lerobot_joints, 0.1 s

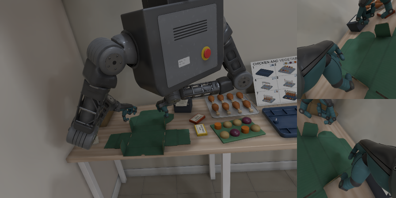R joints -14 31 -53 124 -37 -72 71, 307 -94 91, 15 -2 -99, 98 -10 15, 28, tips 16 17 107, 16 76 107, 6 44 74, -10 40 66. L joints 15 30 -41 96 66 -54 -51, 441 61 90, 4 -14 -99, -22 96 -15, 28, tips 16 -17 107, 16 -76 108, 6 -44 74, -10 -40 66. Torso joints 628. Base. Camera -523 441 680, 79 -44 -42, -55 -82 -18
{"right_j1.pos": -14.0, "right_j2.pos": 31.1, "right_j3.pos": -53.0, "right_j4.pos": 123.8, "right_j5.pos": -36.6, "right_j6.pos": -72.5, "right_j7.pos": 71.1, "right_grip.pos": 29, "right_thumb_x.pos": 16.1, "right_thumb_y.pos": 17.3, "right_thumb_z.pos": 106.7, "right_index_x.pos": 16.3, "right_index_y.pos": 76.0, "right_index_z.pos": 107.2, "right_middle_x.pos": 6.3, "right_middle_y.pos": 43.7, "right_middle_z.pos": 74.4, "right_ring_x.pos": -10.1, "right_ring_y.pos": 40.5, "right_ring_z.pos": 65.9, "left_j1.pos": 14.9, "left_j2.pos": 30.2, "left_j3.pos": -40.7, "left_j4.pos": 95.8, "left_j5.pos": 65.7, "left_j6.pos": -54.4, "left_j7.pos": -50.8, "left_grip.pos": 29, "left_thumb_x.pos": 16.3, "left_thumb_y.pos": -17.4, "left_thumb_z.pos": 106.6, "left_index_x.pos": 16.4, "left_index_y.pos": -76.5, "left_index_z.pos": 107.8, "left_middle_x.pos": 6.0, "left_middle_y.pos": -43.6, "left_middle_z.pos": 73.9, "left_ring_x.pos": -10.1, "left_ring_y.pos": -40.3, "left_ring_z.pos": 66.5, "t1.pos": 627.6, "forward.pos": 0.0, "left.pos": 0.0, "turn_left.pos": 0.0}

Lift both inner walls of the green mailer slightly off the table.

{"right_j1.pos": -19.6, "right_j2.pos": 39.7, "right_j3.pos": -53.8, "right_j4.pos": 129.5, "right_j5.pos": -37.4, "right_j6.pos": -68.0, "right_j7.pos": 72.2, "right_grip.pos": 29, "right_thumb_x.pos": 16.6, "right_thumb_y.pos": 17.3, "right_thumb_z.pos": 106.7, "right_index_x.pos": 16.2, "right_index_y.pos": 76.2, "right_index_z.pos": 107.2, "right_middle_x.pos": 6.5, "right_middle_y.pos": 43.7, "right_middle_z.pos": 73.9, "right_ring_x.pos": -10.1, "right_ring_y.pos": 40.6, "right_ring_z.pos": 65.8, "left_j1.pos": 18.1, "left_j2.pos": 33.6, "left_j3.pos": -39.2, "left_j4.pos": 91.2, "left_j5.pos": 75.8, "left_j6.pos": -60.2, "left_j7.pos": -62.8, "left_grip.pos": 28, "left_thumb_x.pos": 16.4, "left_thumb_y.pos": -17.7, "left_thumb_z.pos": 106.6, "left_index_x.pos": 16.3, "left_index_y.pos": -76.1, "left_index_z.pos": 107.0, "left_middle_x.pos": 6.0, "left_middle_y.pos": -43.6, "left_middle_z.pos": 73.8, "left_ring_x.pos": -10.1, "left_ring_y.pos": -40.3, "left_ring_z.pos": 66.6, "t1.pos": 627.6, "forward.pos": 0.1, "left.pos": 0.0, "turn_left.pos": 0.0}
